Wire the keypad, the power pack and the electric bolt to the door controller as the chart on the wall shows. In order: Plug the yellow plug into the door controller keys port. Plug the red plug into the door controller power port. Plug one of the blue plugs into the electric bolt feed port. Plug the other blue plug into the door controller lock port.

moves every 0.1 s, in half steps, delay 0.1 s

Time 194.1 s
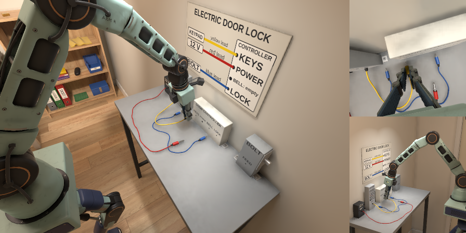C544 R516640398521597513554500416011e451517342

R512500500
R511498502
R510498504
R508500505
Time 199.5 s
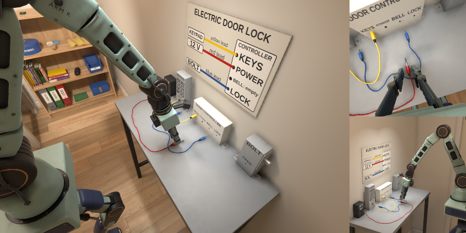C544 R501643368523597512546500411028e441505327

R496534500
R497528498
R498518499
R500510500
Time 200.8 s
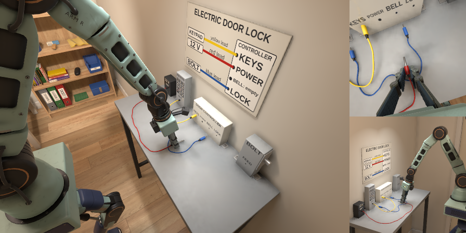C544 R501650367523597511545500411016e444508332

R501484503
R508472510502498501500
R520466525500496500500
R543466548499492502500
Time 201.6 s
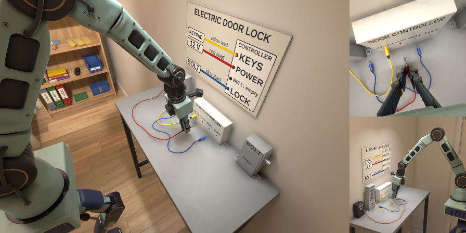C544 R514641382521597512552500414013e448511333

R520498520501496498500
R511500509
R507500504
hold
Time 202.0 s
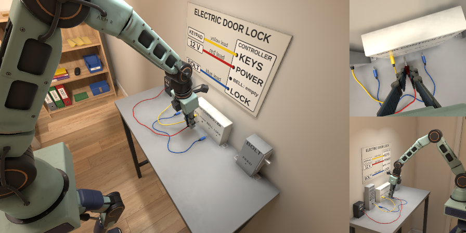C544 R518640387521597513554500416013e452514336

hold
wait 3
R501498498
R504498498
R507500497
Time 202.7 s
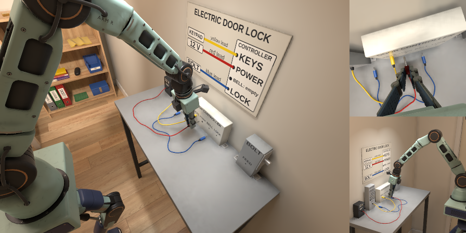C544 R519640386521597513554500416013e452514336

R509502496500502500500
R509500496
R508498498
R509500501
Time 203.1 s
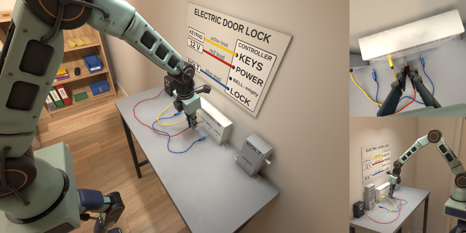C544 R520640386521597513553500415013e453514335

R510500504
R508500505
R508500505
R510500506
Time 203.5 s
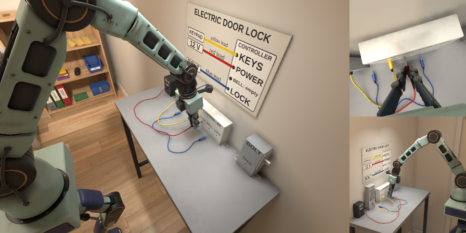C544 R522640386521597513553500415013e454515336

R510500506
R508500505
R510500506
R512500508
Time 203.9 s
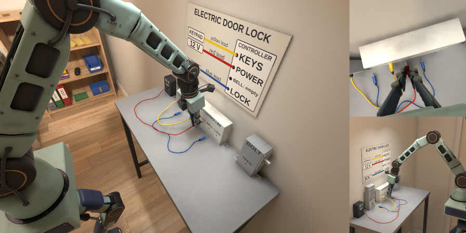C544 R524640387521597512553500415013e455516336

R514500509
R517500511
R515500510
R517500511
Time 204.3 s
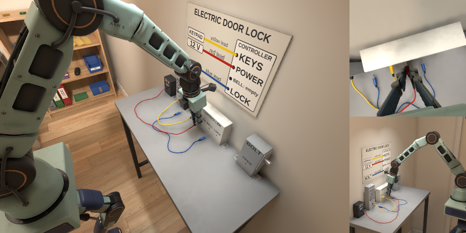C544 R525640388520597512553500415013e457518337

R519498512
R520498513
R524498515
R524498515
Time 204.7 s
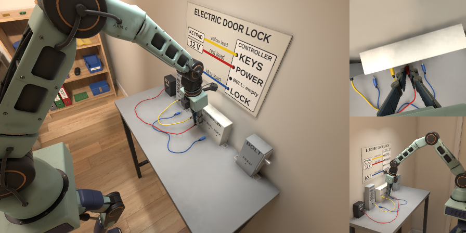C544 R527640389520597512553499415013e458519338

R520498513
R517498511
hold
hold
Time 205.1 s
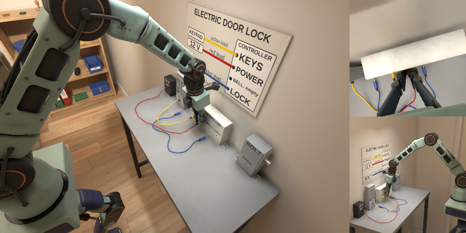C544 R528640390519597511553499415013e459520339

hold
R510498506
R503498502
R500498500
R498498499
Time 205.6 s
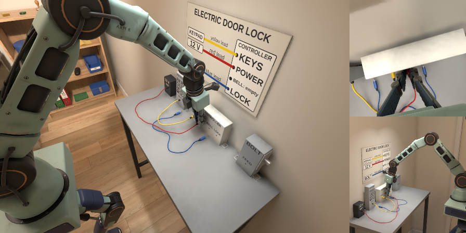C544 R528641390520597512553500415013e458519338

R497498498
hold
hold
R500498500
hold
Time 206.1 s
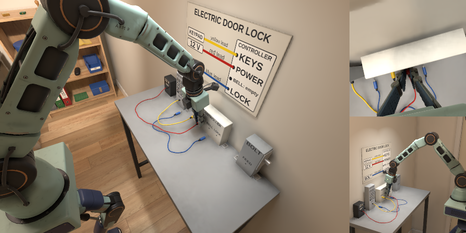C544 R528641390521597513553500415013e458519338

hold
hold
R500500500
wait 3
R500500500500500500515
hold
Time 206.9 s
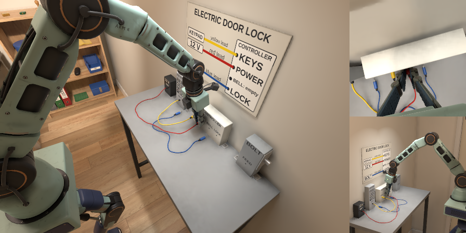C544 R528641390521597513553500415013e458519338

hold
hold
hold
hold
R495490497
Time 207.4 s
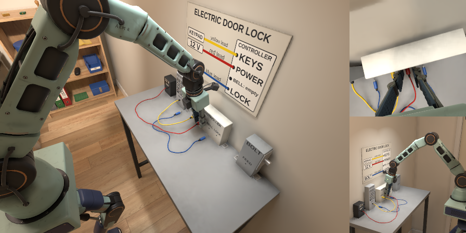C544 R528641390521597513553500415028e458519338

R491480492
R487468483
R487460473501500498500
R490466460
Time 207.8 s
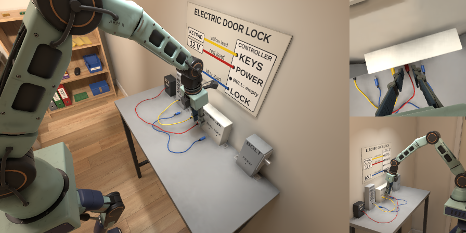C544 R526637388521597513553500415028e455516336

R496478450
R506504449502500501500
R515526455
R518540471500498500500
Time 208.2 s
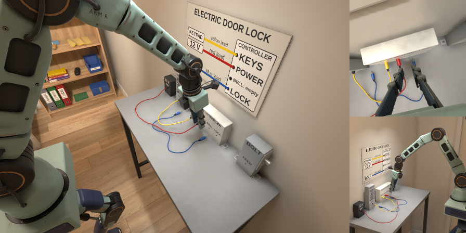C544 R525632378522597514553500415028e452511329

R520542487
R515534498500500500500
R511524502
R505510503
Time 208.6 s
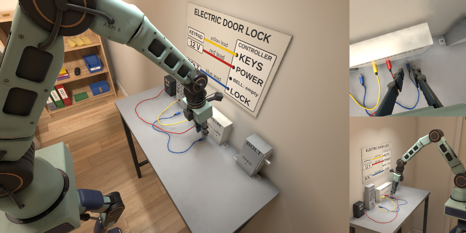C544 R529641374522597514553501415028e458515329

hold
R500500500
hold
hold
hold
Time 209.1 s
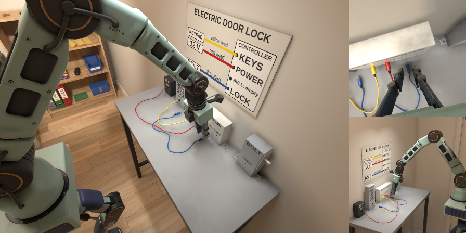C544 R530642375522597514553500415028e459516329

R500508500
R500516500
R500528500
R500534500
R500530500
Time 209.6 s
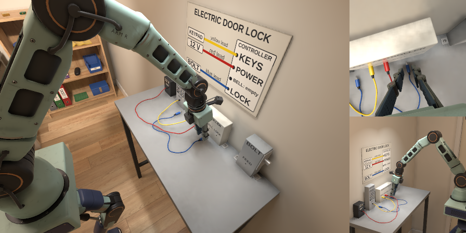C544 R530645375522597514553500415028e460517330

R502518501
R500508500
hold
hold
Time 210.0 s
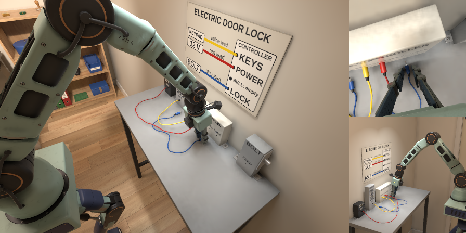C544 R530650375522597514553500415028e462519331

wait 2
R500502500500500500472
R500504500
R500504500
R499500502
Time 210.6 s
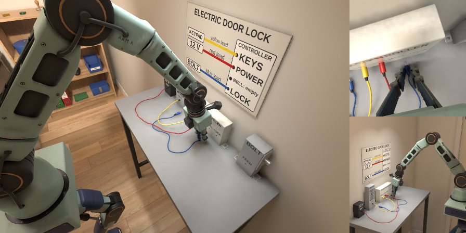C544 R530650374522597514553500415012e462519332

R501488498
R502474494
R505456484
R510442473
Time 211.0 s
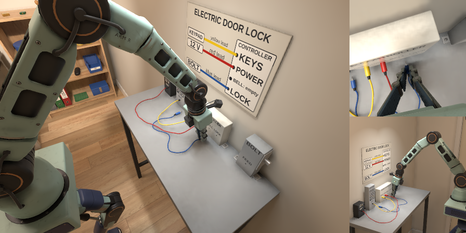C544 R530646374522597514553500415011e461518330

R520430458501500498500
R528428444
R531430437502500497500
R535434434503500495500
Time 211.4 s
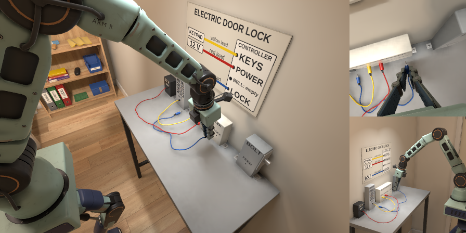C544 R535631364523596515553500415011e456511322

R537436431503500495500
R537438431504500493500
R538438429504500493500
R537438431504500493500
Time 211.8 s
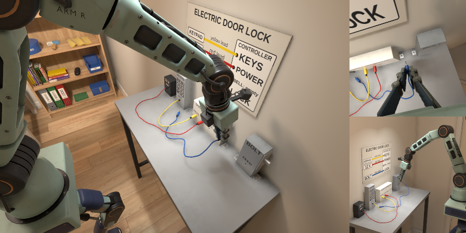C544 R542617348528594518553500415011e451507312

R536436433504500493500
R537434434505500492500
R535432437504500493500
R534430439504500493500
